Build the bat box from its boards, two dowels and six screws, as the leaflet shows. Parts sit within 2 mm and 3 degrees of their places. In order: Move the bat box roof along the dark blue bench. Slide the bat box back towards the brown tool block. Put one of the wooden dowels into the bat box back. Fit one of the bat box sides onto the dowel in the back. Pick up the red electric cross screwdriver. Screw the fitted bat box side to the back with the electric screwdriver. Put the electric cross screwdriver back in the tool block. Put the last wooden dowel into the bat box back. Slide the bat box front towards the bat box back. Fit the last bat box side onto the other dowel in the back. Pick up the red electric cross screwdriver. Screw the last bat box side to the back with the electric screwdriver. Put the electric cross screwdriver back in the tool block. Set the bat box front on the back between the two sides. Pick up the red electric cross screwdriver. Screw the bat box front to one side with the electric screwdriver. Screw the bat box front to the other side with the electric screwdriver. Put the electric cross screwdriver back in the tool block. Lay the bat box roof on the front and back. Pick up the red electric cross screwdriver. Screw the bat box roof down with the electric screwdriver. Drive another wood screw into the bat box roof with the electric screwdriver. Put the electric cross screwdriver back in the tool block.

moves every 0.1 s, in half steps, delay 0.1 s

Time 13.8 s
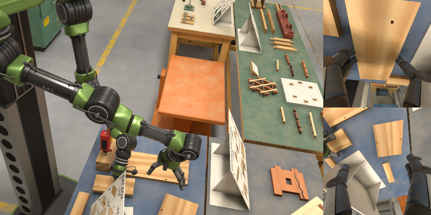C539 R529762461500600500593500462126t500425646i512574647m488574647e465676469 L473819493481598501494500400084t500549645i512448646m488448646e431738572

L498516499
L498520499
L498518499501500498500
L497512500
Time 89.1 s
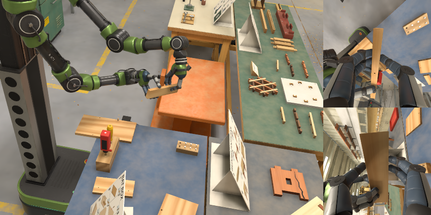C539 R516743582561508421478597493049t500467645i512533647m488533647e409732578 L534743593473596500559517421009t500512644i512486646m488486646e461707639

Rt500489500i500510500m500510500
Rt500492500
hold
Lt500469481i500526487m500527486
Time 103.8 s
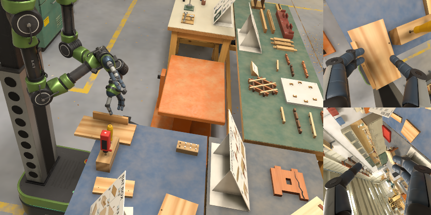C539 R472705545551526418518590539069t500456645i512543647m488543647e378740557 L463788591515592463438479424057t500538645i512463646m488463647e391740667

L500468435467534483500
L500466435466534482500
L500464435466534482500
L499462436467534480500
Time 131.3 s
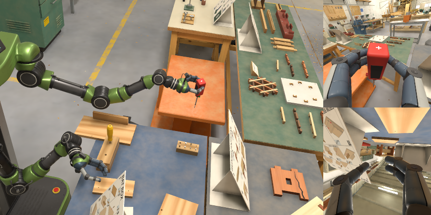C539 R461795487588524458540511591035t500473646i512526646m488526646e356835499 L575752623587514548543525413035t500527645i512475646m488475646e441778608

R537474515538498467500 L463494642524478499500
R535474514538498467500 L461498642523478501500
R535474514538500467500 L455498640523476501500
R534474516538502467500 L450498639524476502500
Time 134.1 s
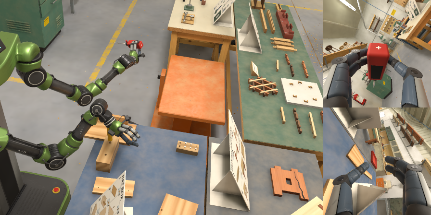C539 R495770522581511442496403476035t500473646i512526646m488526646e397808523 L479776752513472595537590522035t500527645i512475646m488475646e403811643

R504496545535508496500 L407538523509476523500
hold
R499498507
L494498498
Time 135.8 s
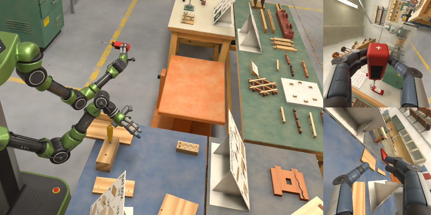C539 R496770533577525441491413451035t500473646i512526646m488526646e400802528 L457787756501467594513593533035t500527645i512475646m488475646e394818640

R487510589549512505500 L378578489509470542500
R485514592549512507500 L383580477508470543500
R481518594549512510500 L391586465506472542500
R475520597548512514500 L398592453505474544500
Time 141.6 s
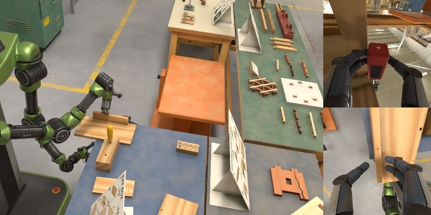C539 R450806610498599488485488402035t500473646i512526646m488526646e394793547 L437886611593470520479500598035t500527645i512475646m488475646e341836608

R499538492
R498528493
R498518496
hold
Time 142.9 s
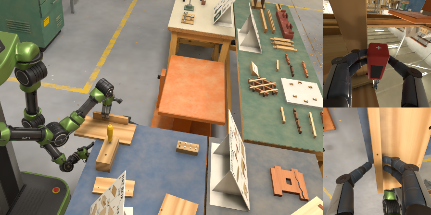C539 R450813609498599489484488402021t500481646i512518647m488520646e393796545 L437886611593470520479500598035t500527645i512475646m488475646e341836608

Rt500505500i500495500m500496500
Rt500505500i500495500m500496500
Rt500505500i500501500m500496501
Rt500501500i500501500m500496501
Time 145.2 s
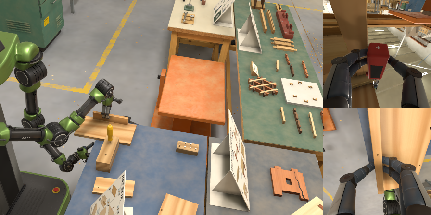C539 R450813609498599489484489402009t500489644i512515646m488515646e393796545 L437886611593470520479500598035t500527645i512475646m488474646e341835608

R497528497
hold
R498526496
hold
hold
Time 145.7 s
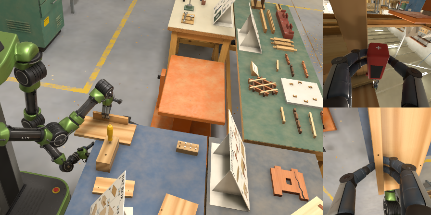C539 R450814609498599489484489402009t500490643i512516646m488516645e393796545 L437886611593470520479500598035t500527645i512475646m488474646e341836608

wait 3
L500496497
L498494496
L498494493
L498494493
hold
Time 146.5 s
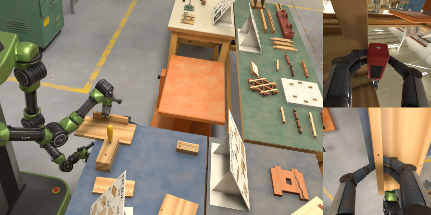C539 R450814609498599489484489402009t500490643i512516646m488516645e393796545 L437885610593470520479500598035t500527645i512475646m488474646e341835608

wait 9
Li500527490
hold
hold
hold
hold
L500494500
L500492500
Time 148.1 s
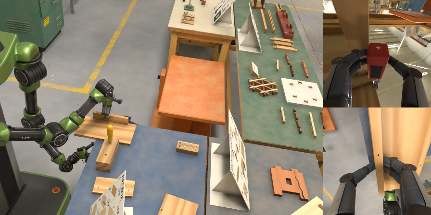C539 R450814609498599489484489402009t500490643i512516646m488516645e393796545 L437885610593470520479500598035t500527645i512474646m488474646e341835608

L500490500
L500488500
L498490499501500498500
L498490499
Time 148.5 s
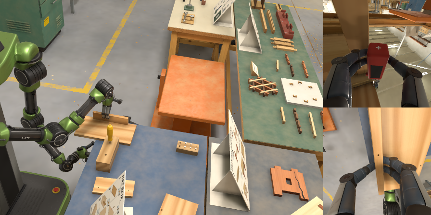C539 R450814609498599489484489402009t500490643i512516646m488516645e393796545 L437883610593470520479500598035t500527645i512474646m488474646e339835609

hold
L501496498
hold
hold
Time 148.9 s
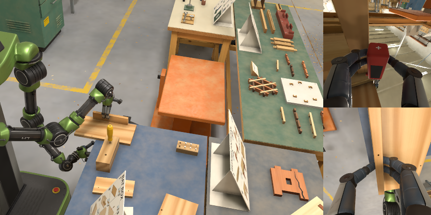C539 R450814609498599489484489402009t500490643i512516646m488516645e393796545 L437883610593470520479500598035t500527645i512474646m488474646e339835609

L500496500
L500494500
L500490500
L500486500
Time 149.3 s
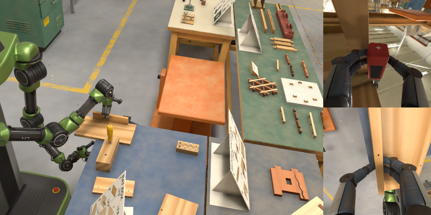C539 R450814609498599489484489402009t500490643i512516646m488516645e393796545 L437882610593470520479500598035t500527645i512474646m488474646e339835609

L500484500
L500486500
L500490500
hold
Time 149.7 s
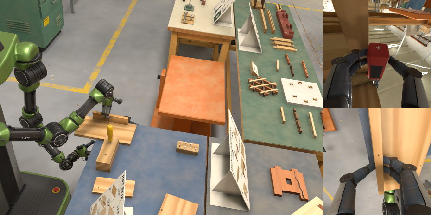C539 R450814609498599489484489402009t500490643i512516646m488516645e393796545 L437880610593470520479500598035t500527645i512474646m488474646e337835610

L500494497
hold
hold
L500498500
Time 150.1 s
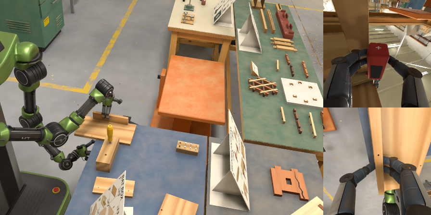C539 R450814609498599489484489402009t500490643i512516646m488516645e393796545 L437880610593470520479500598035t500527645i512474646m488474646e337835611

hold
hold
L500496500
hold
L500494500
L502492501
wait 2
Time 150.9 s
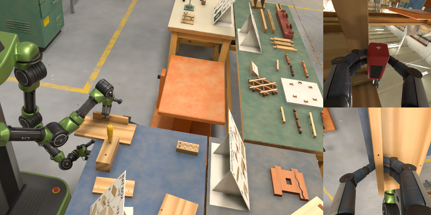C539 R450814609498599489484489402009t500490643i512516646m488516645e393796545 L437880610593470520479500598035t500527645i512474646m488474646e336834611

L501492498
hold
hold
L500492500
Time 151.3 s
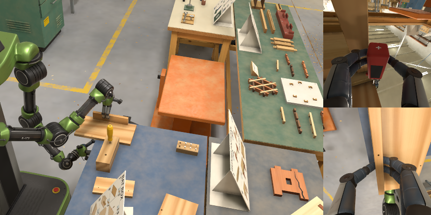C539 R450814609498599489484489402009t500490643i512516646m488516645e393796545 L437879610593470520479500598035t500527645i512474646m488474646e336834611

hold
hold
hold
hold
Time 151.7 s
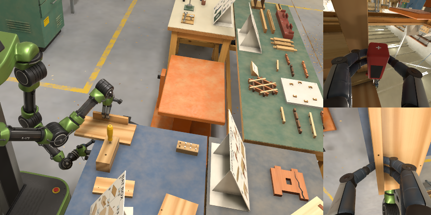C539 R450814609498599489484489402009t500490643i512516646m488516645e393796545 L437879610593470520479500598035t500527645i512474646m488474646e336834611

L501492498
hold
hold
hold
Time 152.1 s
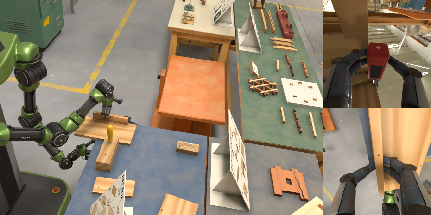C539 R450814609498599489484489402009t500490643i512516646m488516645e393796545 L437879610593470520479500598035t500527645i512474646m488474646e336834611

L502492501
hold
hold
L501492498
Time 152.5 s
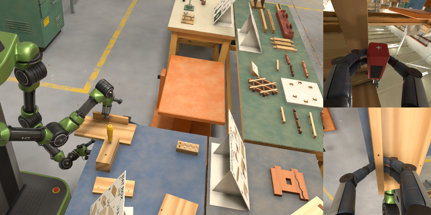C539 R450814609498599489484489402009t500490643i512516646m488516645e393796545 L437879610593470520479500598035t500527645i512474646m488474646e335834611

hold
L501492498
L500492500
hold
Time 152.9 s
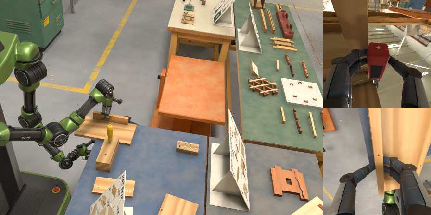C539 R450814609498599489484489402009t500490643i512516646m488516645e393796545 L437879610593470520479500598035t500527645i512474646m488474646e335834611

L500492500
hold
hold
L503492500
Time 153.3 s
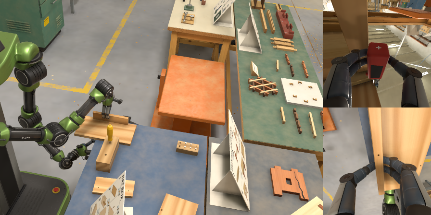C539 R450814609498599489484489402009t500490643i512516646m488516645e393796545 L437879610593470519479500598035t500527645i512474646m488474646e335834611

hold
hold
L500492500
hold
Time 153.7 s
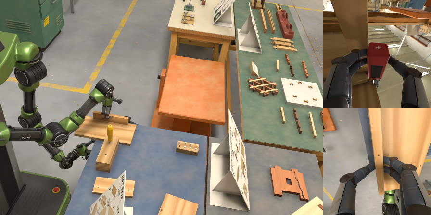C539 R450814609498599489484489402009t500490643i512516646m488516645e393796545 L437879610593470519480500598035t500527645i512474646m488474646e335834611

hold
hold
hold
hold
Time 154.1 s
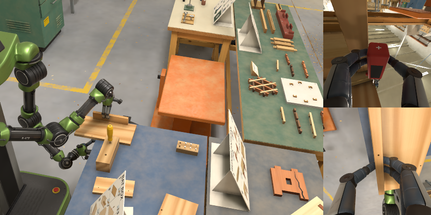C539 R450814609498599489484489402009t500490643i512516646m488516645e393796545 L437878610593470519480500598035t500527645i512474646m488474646e335834611

hold
hold
hold
hold
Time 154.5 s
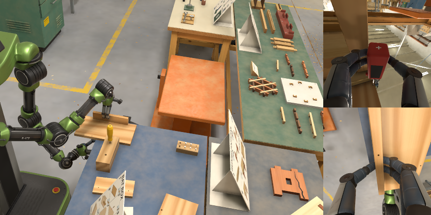C539 R450814609498599489484489402009t500490643i512516646m488516645e393796545 L437878610593470519480500598035t500527645i512474646m488474646e335834611

hold
hold
hold
hold
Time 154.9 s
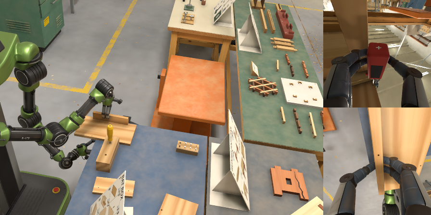C539 R450814609498599489484489402009t500490643i512516646m488516645e393796545 L437878610593470519480500598035t500527645i512474646m488474646e335834611

hold
hold
hold
hold
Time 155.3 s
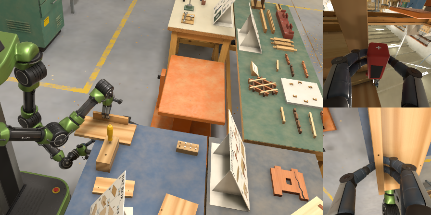C539 R450814609498599489484489402009t500490643i512516646m488516645e393796545 L437878610593470519480500598035t500527645i512474646m488474646e335834611

hold
hold
L501494498
hold
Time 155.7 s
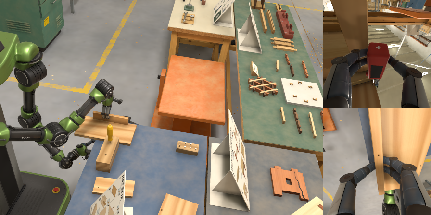C539 R450814609498599489484489402009t500490643i512516646m488516645e393796545 L437878610593470519480500598035t500527645i512474646m488474646e335834611

hold
L500492500
hold
hold
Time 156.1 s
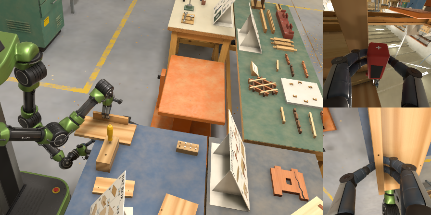C539 R450814609498599489484489402009t500490642i512516646m488516645e393796545 L437878610593470519480500598035t500527645i512474646m488474646e335834611

L501492498
hold
L503490500
hold
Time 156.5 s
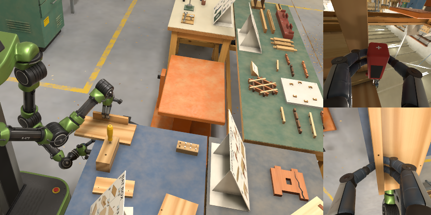C539 R450814609498599489484489402009t500490642i512516646m488516645e393796545 L437878610593470519480500598035t500527645i512474646m488474646e335834611

Lt500466484i500526491
hold
L501490498
hold
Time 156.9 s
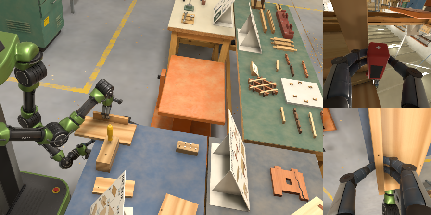C539 R450814609498599489484489402009t500490642i512516646m488516645e393796545 L437878610593470519480500598035t500527645i512474646m488474646e335834611

hold
hold
L500490500
hold
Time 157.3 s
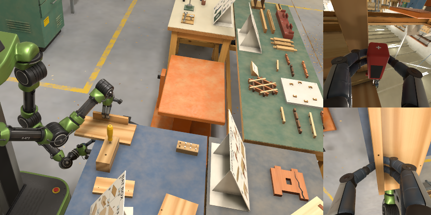C539 R450814609498599489484489402009t500490642i512516646m488516645e393796545 L437878610593470519480500598035t500527645i512474646m488474646e334834611

hold
L503490500
hold
hold
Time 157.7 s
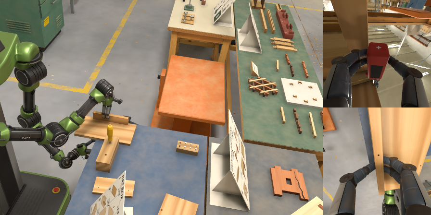C539 R450814609498599489484489402009t500490642i512516646m488516645e393796545 L437878610593470519480500598035t500527645i512474646m488474646e334834611

L501490498
hold
hold
hold
